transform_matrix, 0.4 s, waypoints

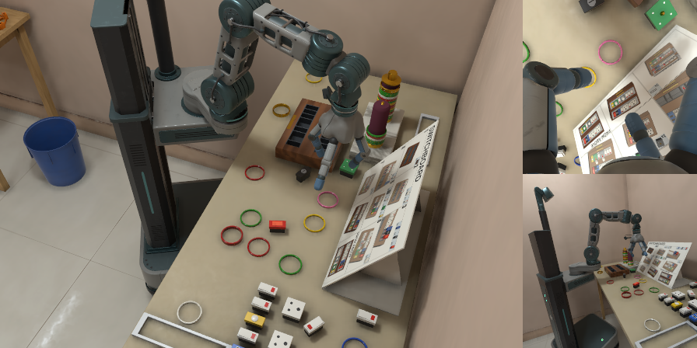R 382 -396 196, 0 0 -100, 83 -56 0, 65, tips 0 -42 158, 124 0 138, 0 42 157, -124 0 138. Base. Camera 82 -1279 1134, 8 67 -74, 99 -12 0
matrix: 0.561 0.828 0.003 0.382 0.828 -0.561 0.001 -0.396 0.003 0.002 -1.000 0.196; gripper: 0.065; thumb: 0.000 -0.042 0.158; index: 0.124 0.000 0.138; middle: 0.000 0.042 0.157; ring: -0.124 0.000 0.138
base: 0.000 0.000 0.000

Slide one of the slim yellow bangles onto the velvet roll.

matrix: 0.866 0.500 0.000 0.329 0.500 -0.866 0.005 -0.456 0.002 -0.004 -1.000 0.074; gripper: 0.064; middle: 0.000 0.041 0.157; ring: -0.123 0.000 0.139
